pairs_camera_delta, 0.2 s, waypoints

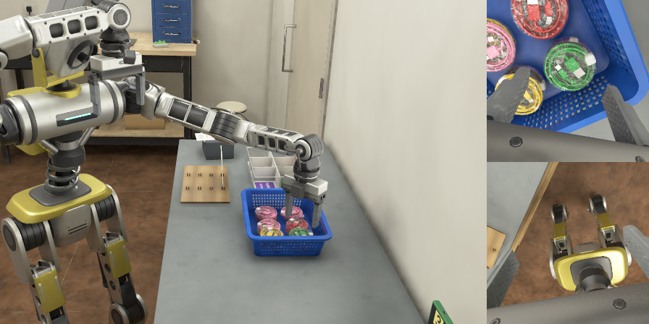R -297 -138 1219, -3 91 41, -69 27 -67, 110. L 161 152 1398, -4 91 41, 77 29 -57, 77. Base. Camera 805, 4 -91 -41

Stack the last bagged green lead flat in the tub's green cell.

R: position x=+0 y=+0 z=+0 | L: position x=+1 y=+4 z=+2 rotation rx=-0.1 ry=+0.1 rz=+0.0 grip=+1 | base forward=+0 left=+0 turn_left=+0.0
